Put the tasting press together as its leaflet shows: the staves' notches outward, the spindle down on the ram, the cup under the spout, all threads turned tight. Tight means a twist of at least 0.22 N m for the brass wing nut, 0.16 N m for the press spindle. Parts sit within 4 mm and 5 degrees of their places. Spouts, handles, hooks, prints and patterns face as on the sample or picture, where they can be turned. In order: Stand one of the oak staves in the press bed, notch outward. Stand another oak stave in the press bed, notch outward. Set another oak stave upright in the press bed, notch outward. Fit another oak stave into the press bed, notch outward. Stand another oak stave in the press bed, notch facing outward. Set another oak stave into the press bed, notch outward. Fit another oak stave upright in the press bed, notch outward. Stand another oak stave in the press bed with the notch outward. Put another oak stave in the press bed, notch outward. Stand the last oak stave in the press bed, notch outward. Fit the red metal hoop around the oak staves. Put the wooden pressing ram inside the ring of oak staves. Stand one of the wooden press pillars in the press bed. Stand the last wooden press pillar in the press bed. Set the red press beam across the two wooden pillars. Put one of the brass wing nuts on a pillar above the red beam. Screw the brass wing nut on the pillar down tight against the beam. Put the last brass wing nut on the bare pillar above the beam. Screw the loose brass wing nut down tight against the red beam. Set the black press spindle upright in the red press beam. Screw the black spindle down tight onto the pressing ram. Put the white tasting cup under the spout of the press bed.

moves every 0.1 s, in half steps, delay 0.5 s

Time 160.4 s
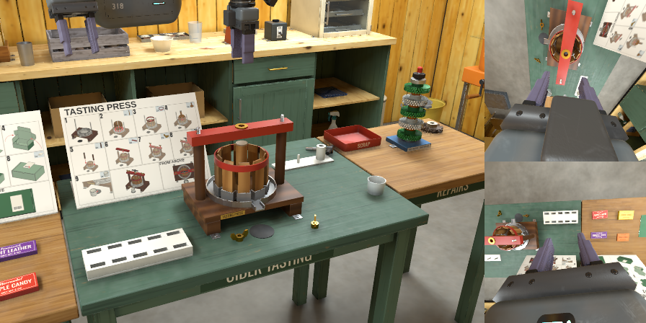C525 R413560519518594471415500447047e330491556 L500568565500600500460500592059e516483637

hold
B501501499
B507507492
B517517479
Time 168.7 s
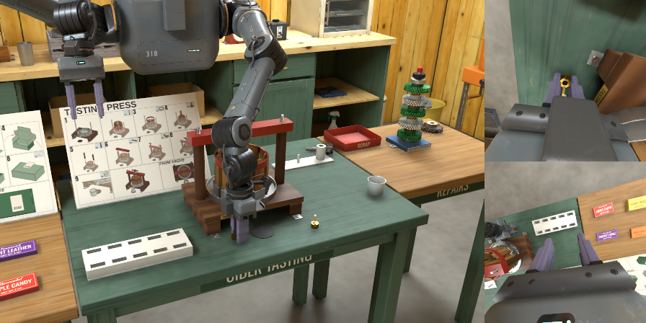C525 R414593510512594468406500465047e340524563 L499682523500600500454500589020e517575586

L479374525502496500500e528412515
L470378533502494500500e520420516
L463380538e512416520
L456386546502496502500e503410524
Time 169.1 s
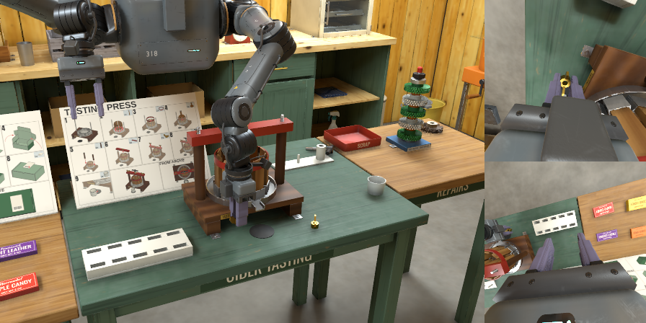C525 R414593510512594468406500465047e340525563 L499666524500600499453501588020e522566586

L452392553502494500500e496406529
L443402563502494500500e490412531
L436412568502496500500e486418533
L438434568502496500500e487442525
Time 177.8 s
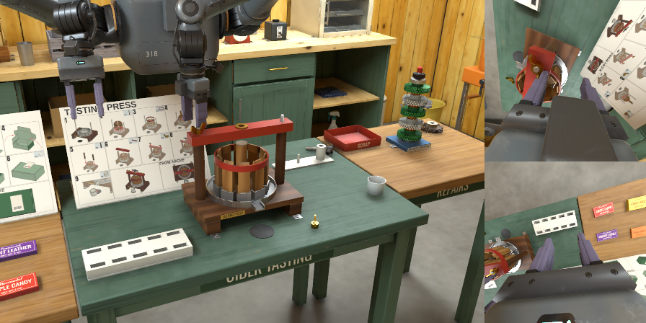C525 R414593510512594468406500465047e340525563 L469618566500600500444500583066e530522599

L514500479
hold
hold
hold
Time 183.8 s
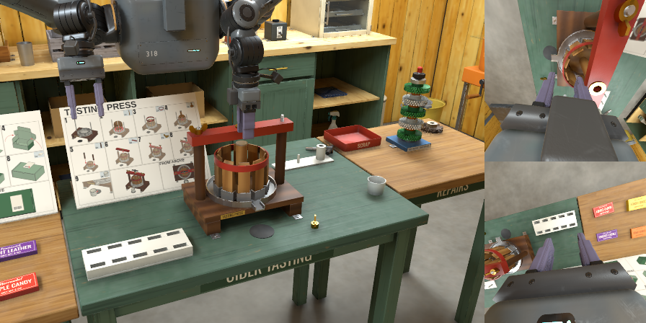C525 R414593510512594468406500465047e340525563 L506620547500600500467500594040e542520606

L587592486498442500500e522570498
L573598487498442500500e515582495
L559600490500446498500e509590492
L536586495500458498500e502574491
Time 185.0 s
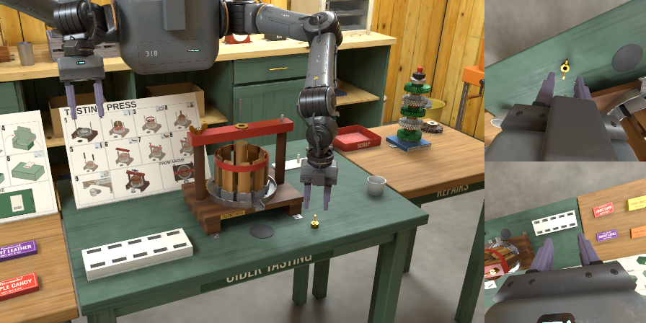C525 R414593510512594468406500465047e340524563 L551668540500600500401500514040e558562605

L500542498500498500500
L500552498
L499550496500498500500
L502542498
L500530500
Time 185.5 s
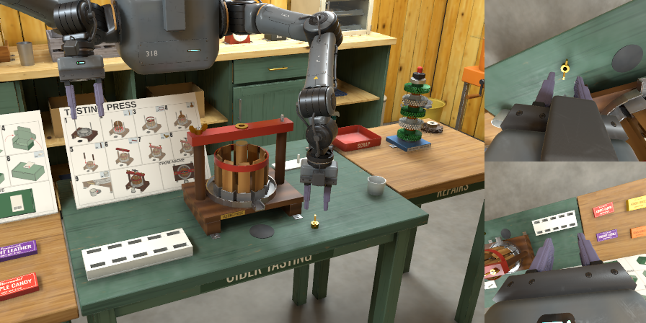C525 R414593510512594468406500465047e340524563 L551668540500600500401500515040e558562605

L500516500
hold
hold
L500498500500500500460
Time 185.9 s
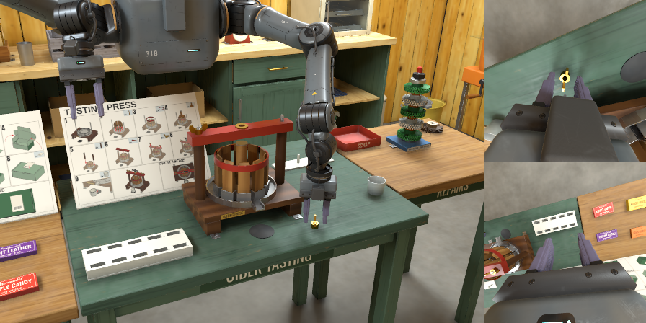C525 R414593510512594468406500465047e340524563 L551679539500600500401500513040e555569603

hold
hold
hold
hold
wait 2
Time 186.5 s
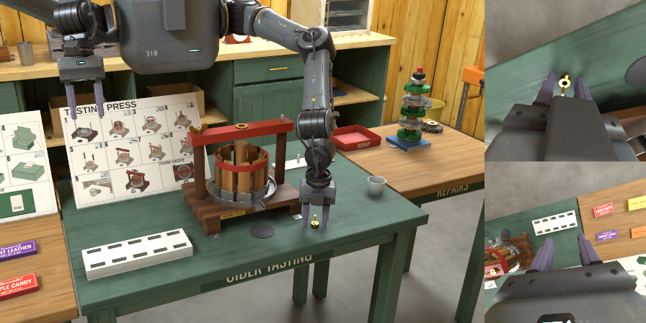C525 R414593510512594468406500465047e340524563 L551682539500600500401500513040e553572602

hold
L500470500500502500500
L500436502500506500500
L497404507500518500500e528430517
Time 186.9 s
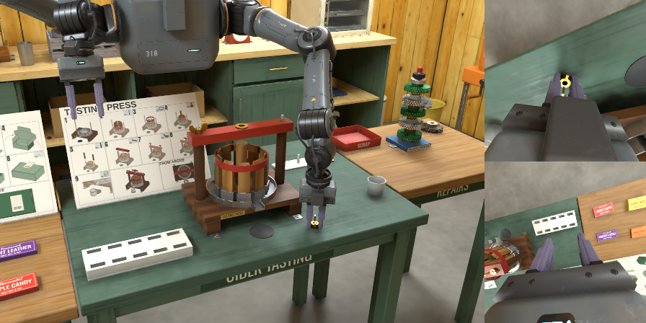C525 R414593510512594468406500465047e340524563 L551682539500600500401500513020e553572602

L490386518500530500500e532412528
L482380530500536500500e532410536
L478382541502538502500e529416543
L472384551502538502500e526420548
L467388558502538500500
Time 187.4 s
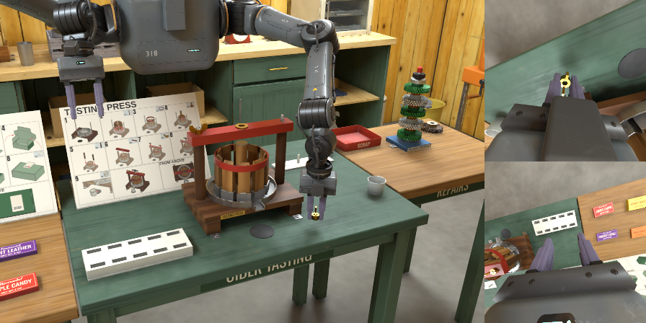C525 R414593510512594468406500465047e340524563 L551673539500600500401500517020e556568603

L462394565502538500500
L459398570502538500500
L456402572502536502500e512436559
L455408577502536502500e502428559
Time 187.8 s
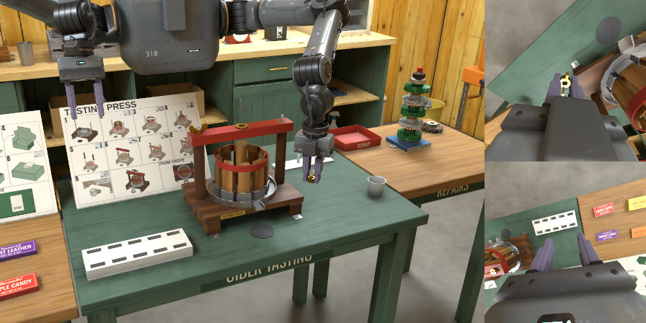C525 R414593510512594468406500465047e340525563 L547647547500600499410500543020e563549611

L456424574502534500500e501442555
L461446567502528500500e499456547
L473482546502520502500e496468529
L485510526502510502500e498486511
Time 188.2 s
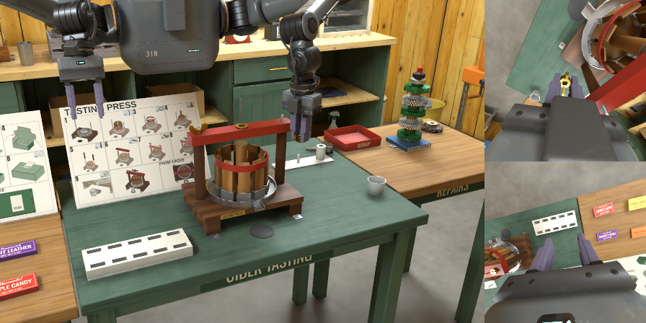C525 R414593510512594468406500465047e340525563 L539623561500600499425501566020e568535624

L494514509500504502500
hold
hold
L500500500
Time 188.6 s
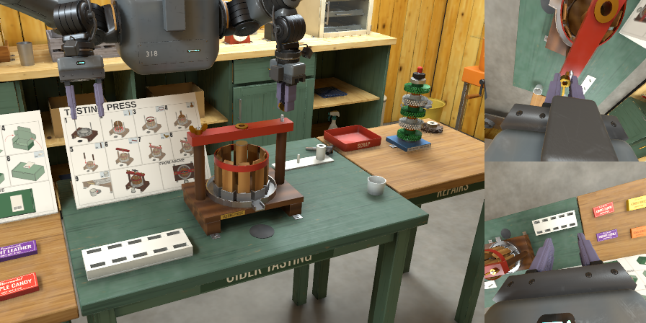C525 R414593510512594468406500465047e340525563 L530609577500600499443501582020e569520637

hold
hold
L500508500502500498500
L502516500504500497500
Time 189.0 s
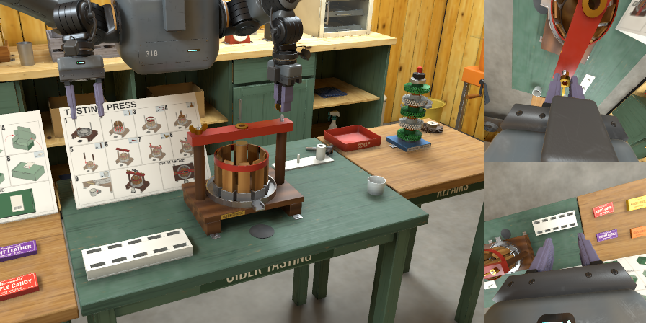C525 R414593510512594468406500465047e340524563 L529611578499600500445500583020e569520637

L502518500
L502518500
L500518500
L500516500
L500508500
hold
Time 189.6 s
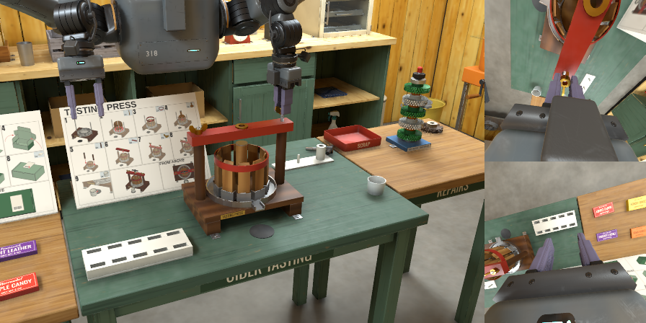C525 R414593510512594468406500465047e340524563 L529614578501600501445499583020e568521635

hold
L500500500500500500540
L500500500500500500540
L500500500500500500540
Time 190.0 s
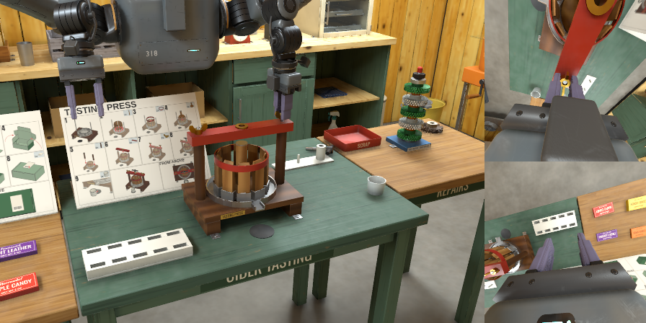C525 R414593510512594468406500465047e340524563 L529617578501600501445499583020e569523634

L500500500500500500540
L500500500500500500540
L500500500500500500540
L500500500500500500532
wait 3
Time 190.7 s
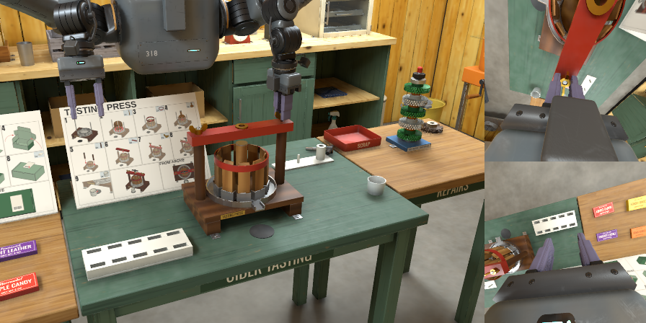C525 R414593510512594468406500465047e340524563 L529617578501600501445499583034e569523634

hold
hold
hold
hold
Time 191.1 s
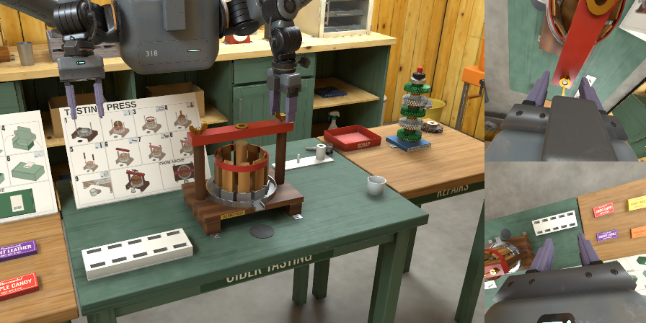C525 R414593510512594468406500465047e340524563 L529617578501600501445499583065e569523634

hold
L502502498498500500500
L511502483
L521500475
L534500489
L544500505
L545500491e504500511
L537500464e491496486
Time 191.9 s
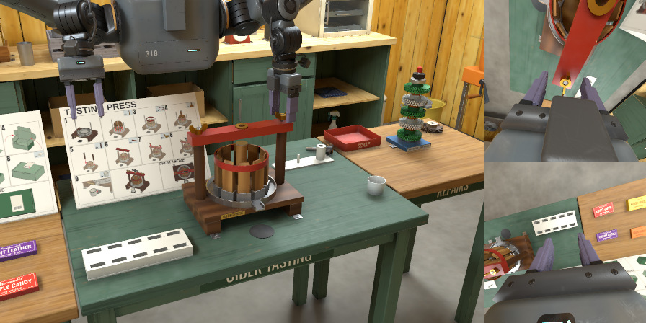C525 R414593510512594468406500465047e340524563 L530617577501600500445500583066e569523634

L504498452e481496465
L474498454e475496456
L454500465e473494459
L448500478
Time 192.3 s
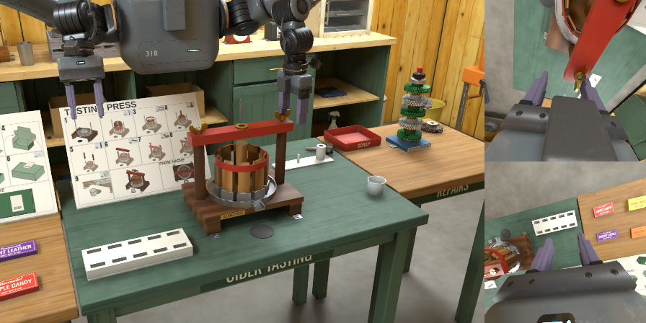C525 R414593510512594468406500465047e340524563 L539617575500600501445500583066e571524636

L453500508
L467502537
L496500548
L524502548
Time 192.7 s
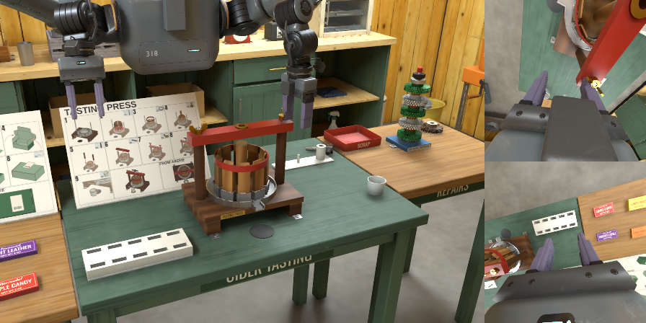C525 R414593510512594468406500465047e340524563 L537617566501600501445500584066e567524630

L549502541
L554500524e520502539
L547498492
L535500462
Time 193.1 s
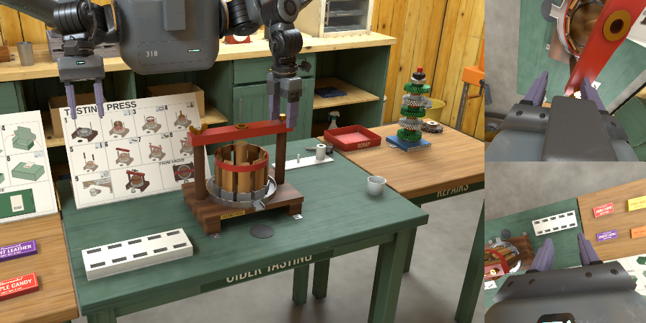C525 R414593510512594468406500465047e340524563 L528617569500600500445501584065e565523627

L504500452
L474500454
L456500464
L448500476
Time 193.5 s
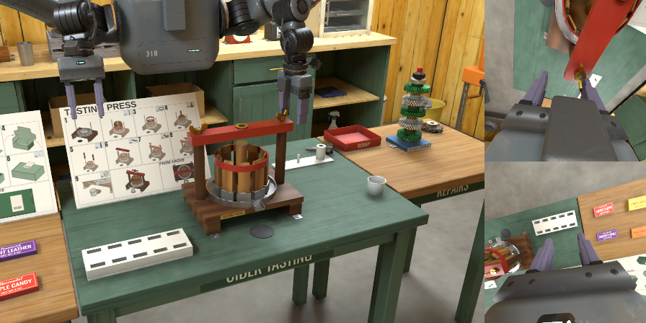C525 R414593510512594468406500465047e340524563 L538617575500600500445500583066e571524636

L453500508e487492488
L465500538e505492513
L496500548e519498533
L526502548
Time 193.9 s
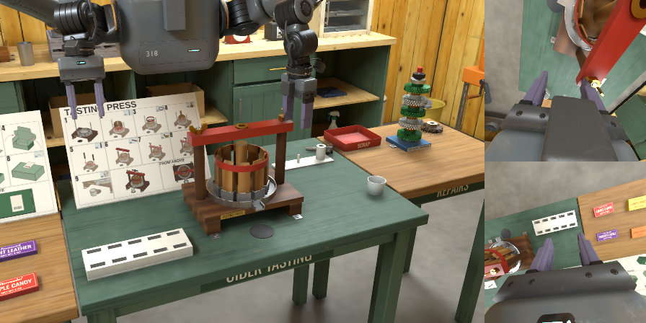C525 R414593510512594468406500465047e340524563 L537618566501600501445500583066e567524630

L549502539
L554500524
L545500493
L535500462
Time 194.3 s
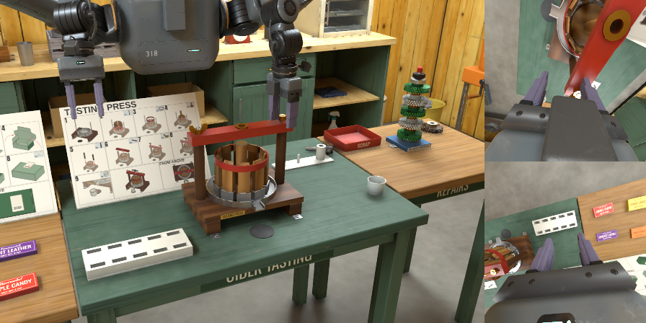C525 R414593510512594468406500465047e340524563 L528617569501600500445501584065e565523627

L506500452
L477500456e473490457
L454500465
L448500476
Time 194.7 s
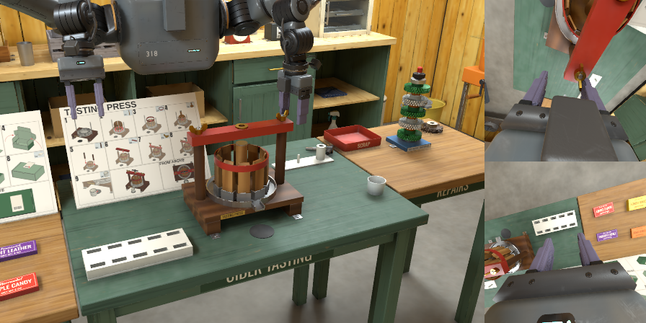C525 R414593510512594468406500465047e340525563 L537618575500600500445500583066e571525636

L453500508
L465500538
L496500548
L526500546
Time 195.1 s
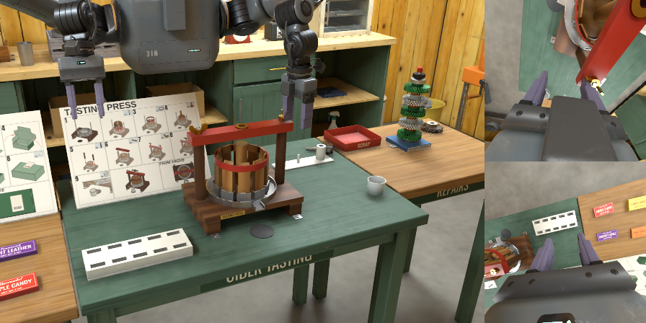C525 R414593510512594468406500465047e340524563 L535618566501600501445500584066e566524628

L546500535e526502546
L554500524e521502541
L547500492
L535500464
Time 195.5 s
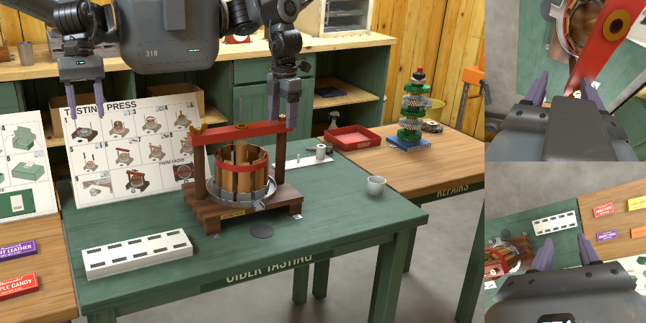C525 R414593510512594468406500465047e340524563 L528618569501600500445501584065e565524627

L506500452
L476500454
L454500463
L448500476
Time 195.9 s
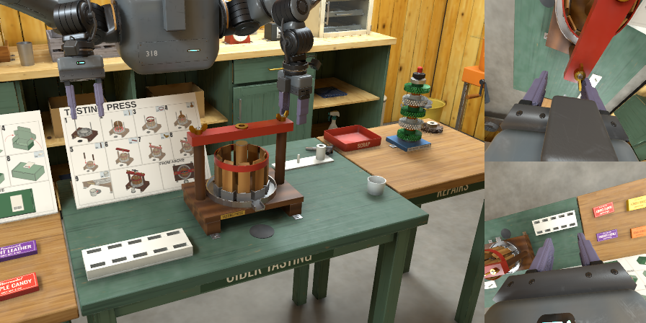C525 R414593510512594468406500465047e340524563 L537618575500600500445500583066e571524636

L453500508e490492490
L467502539e503492514
L496502548
L520502549
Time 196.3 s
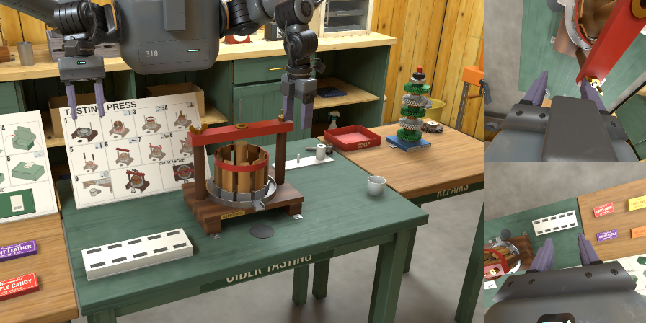C525 R414593510512594468406500465047e340524563 L535618566501600501445500584066e566525628

L515500544
L496500540
L488500523
L495500507
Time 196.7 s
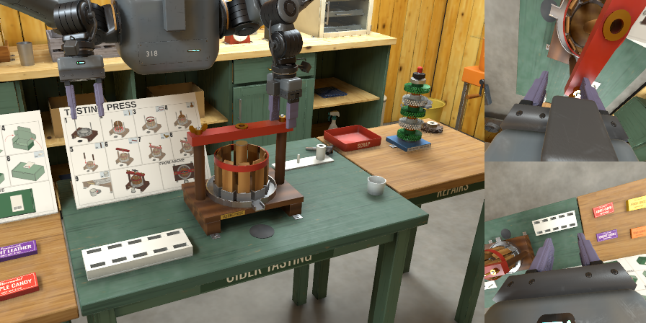C525 R414593510512594468406500465047e340525563 L528618570500600500445500583066e566523629

hold
hold
L500502500
L500504500500500500460
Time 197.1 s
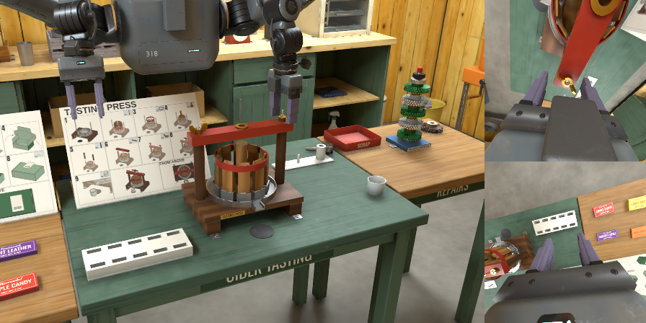C525 R414593510512594468406500465047e340525563 L529618578501600500445500583066e569524634

L500504500500500500460
L500502500500500500460
hold
L500498500500500500468
hold
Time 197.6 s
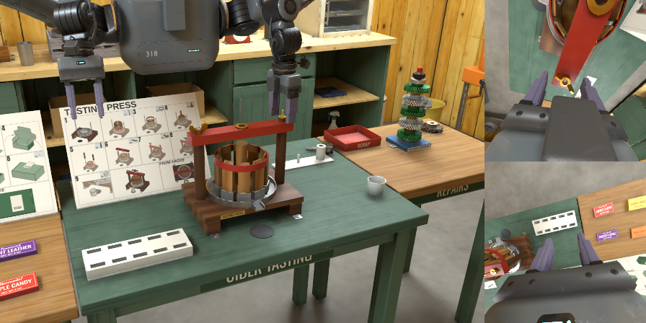C525 R414593510512594468406500465047e340525563 L529618578501600500445500583066e570524634

hold
hold
L500500500500504500497
L500500500500524500500
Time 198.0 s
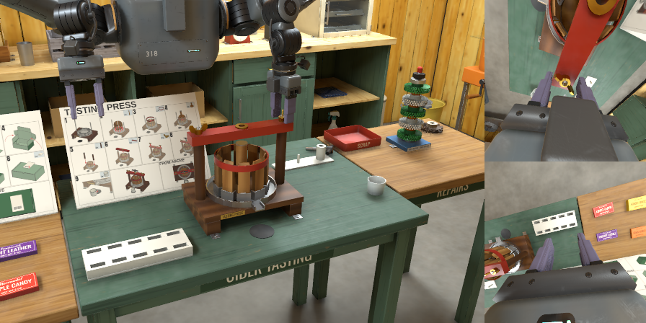C525 R414593510512594468406500465047e340525563 L529618578501600500445500583035e570524634

L500500500500546500500
L500500500500556500500e494490501
L500500500500558500500
L500500500500558500500
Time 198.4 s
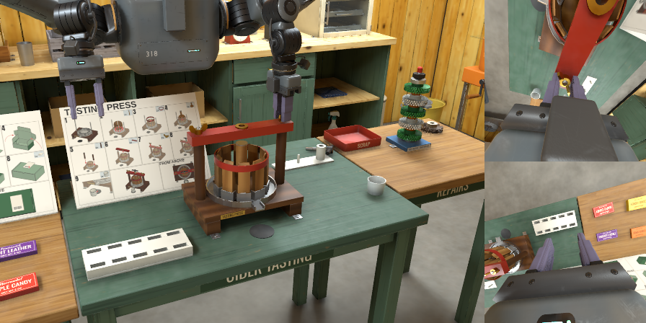C525 R414593510512594468406500465047e340525563 L529618578501600500445500583024e570524634

L500500500500558500500
L500500500500560500509e494490499
L500500500500558500500
L500500500500540500500
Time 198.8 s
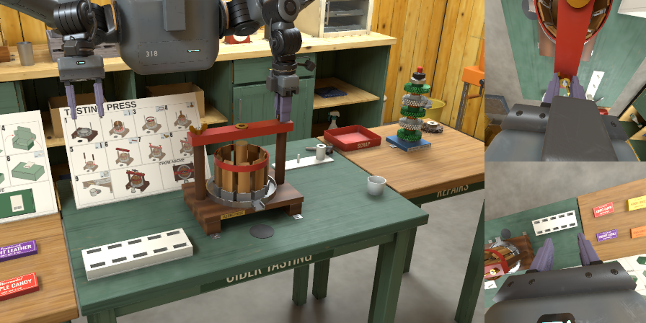C525 R414593510512594468406500465047e340525563 L529618578500600500470500595024e569523635

hold
L500500500500510500505
hold
hold
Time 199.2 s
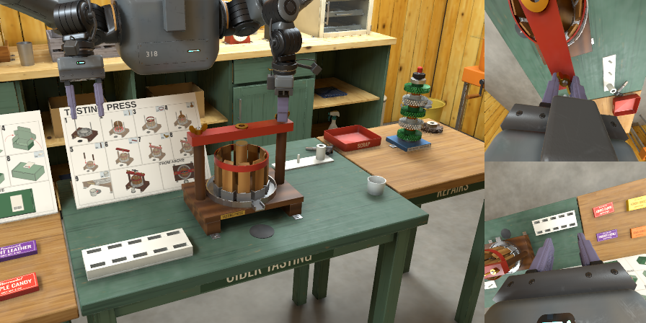C525 R414593510512594468406500465047e340525563 L529618578500600500511500599026e568522635

hold
hold
hold
hold
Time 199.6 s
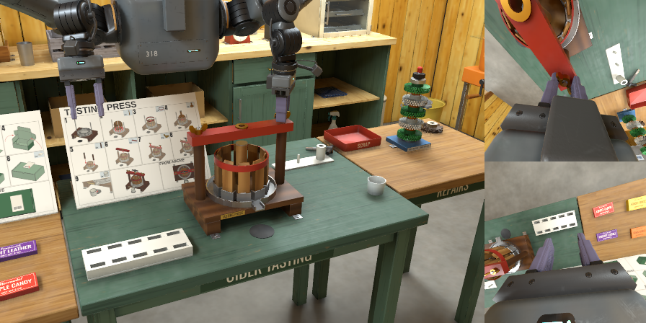C525 R414593510512594468406500465047e340525563 L529618578500600500526500596028e568522635

L500500500500504500512
hold
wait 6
L500474500
L500450500500500500493
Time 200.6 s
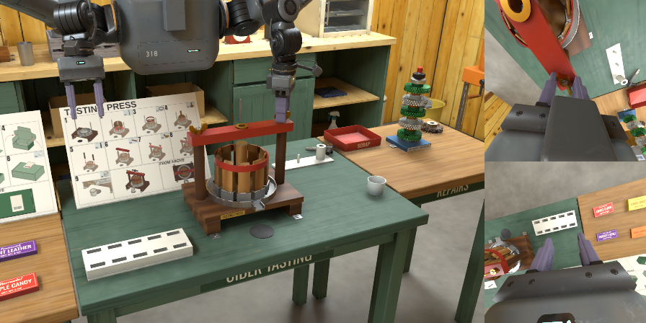C525 R414593510512594468406500465047e340525563 L529618578500600500527500596040e568522635

L505444497500496500500
L517458492500488500500
L541490483500480500500e502498508
L565526477500474500500e510514500
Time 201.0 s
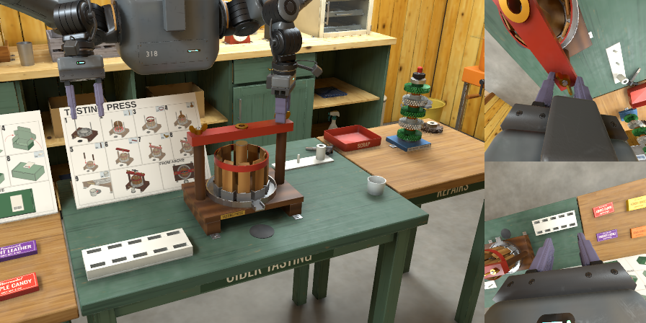C525 R414593510512594468406500465047e340525563 L529618578500600500528500596040e568522635

L583556477500470500500
L592574483500466500500
L590586500500460500500e537568509
L582592522500454500500e542574524
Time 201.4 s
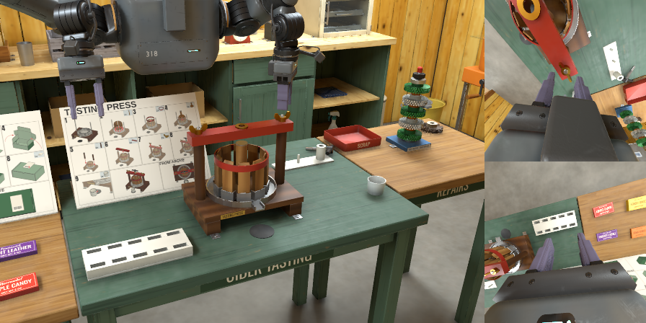C525 R414593510512594468406500465047e340525563 L532608577500600500522500597040e568518639

L564592552500448500500e545574548
L546588574500442500500e545578570
L529582592500438500500e538570584
L517572603500434500500e530566596
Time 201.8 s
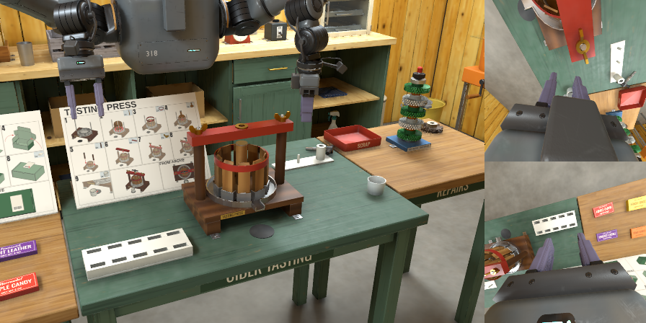C525 R414593510512594468406500465047e340524563 L548618573500600501502499600033e572524638

L510562606502426500500e521564600
L508556607502420502500e508560600
L509544594502416502500e501556596
L513532581504414501500
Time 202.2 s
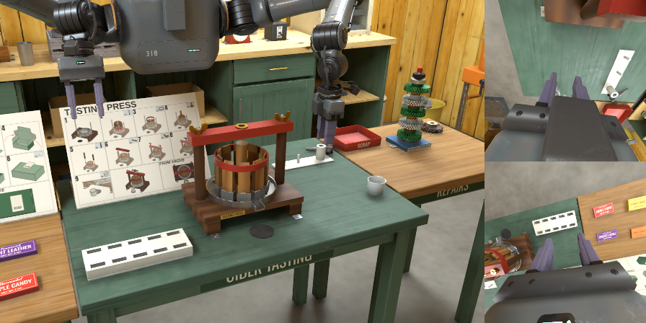C525 R414593510512594468406500465047e340524563 L562638582499600501464499593033e581541648

L512522567504412501500
L510516557504412501500
L509508553504412501500
L509504553504410499500
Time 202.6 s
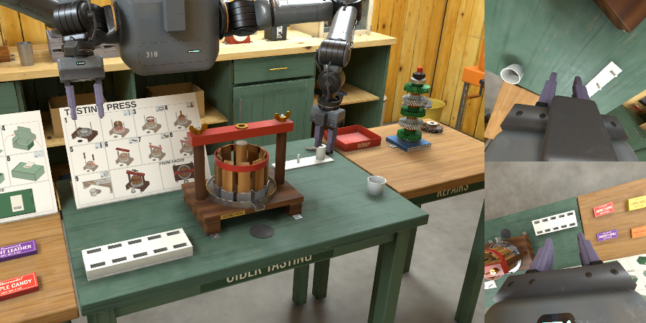C525 R414593510512594468406500465047e340525563 L565652605498600501420497560033e586555669

L507504564506410499500e479514568
L508502580506414501500e469506580
L511504602504424501500e455494597
L514508618504434501500e444474605
